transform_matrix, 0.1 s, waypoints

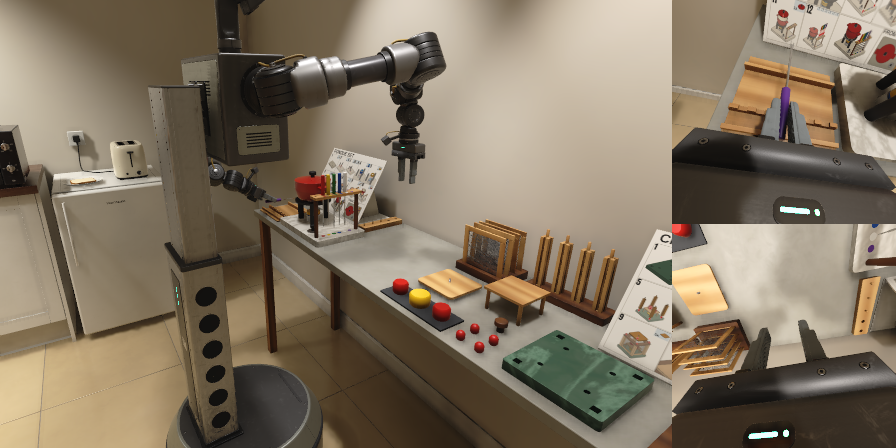R 563 -183 272, 0 -1 -100, -3 100 -1, 40. L 367 479 71, 85 -2 -53, -2 -100 0, 12. Base. Camera -373 -1180 587, 52 79 -33, 84 -55 0
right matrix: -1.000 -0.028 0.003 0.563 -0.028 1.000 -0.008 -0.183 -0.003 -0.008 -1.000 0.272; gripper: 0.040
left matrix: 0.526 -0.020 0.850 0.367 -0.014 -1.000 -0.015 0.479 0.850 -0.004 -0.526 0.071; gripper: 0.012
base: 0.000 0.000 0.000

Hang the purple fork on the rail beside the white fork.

right matrix: -1.000 -0.019 0.008 0.564 -0.019 1.000 0.002 -0.183 -0.008 0.002 -1.000 0.272
left matrix: 0.665 -0.018 0.747 0.393 -0.010 -1.000 -0.016 0.452 0.747 0.003 -0.665 0.151; gripper: 0.000
